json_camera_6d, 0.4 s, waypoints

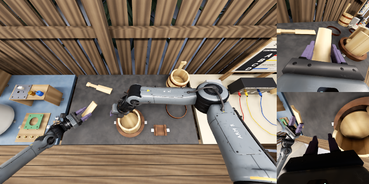R -151 142 703, -49 42 76, 87 18 46, 36. L -372 144 796, 67 -49 56, 73 57 -37, 55. Base. Head 0 66. Camera 1708, 0 -41 -91
{"right": {"position": [-0.151, 0.142, 0.703], "rotation": [-0.056, -0.888, 0.457, 0.871, 0.180, 0.456], "gripper": 0.036}, "left": {"position": [-0.372, 0.144, 0.796], "rotation": [0.138, -0.655, -0.743, 0.731, 0.574, -0.369], "gripper": 0.055}, "base": [0.000, 0.000, 0.000], "head": [-0.001, 1.152]}

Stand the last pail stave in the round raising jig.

{"right": {"position": [-0.166, 0.128, 0.691], "rotation": [-0.228, -0.879, 0.419, 0.635, 0.192, 0.748], "gripper": 0.036}, "left": {"position": [-0.287, 0.165, 0.745], "rotation": [0.082, -0.475, -0.876, 0.371, 0.830, -0.416], "gripper": 0.045}, "base": [0.000, 0.000, 0.000], "head": [0.000, 1.152]}
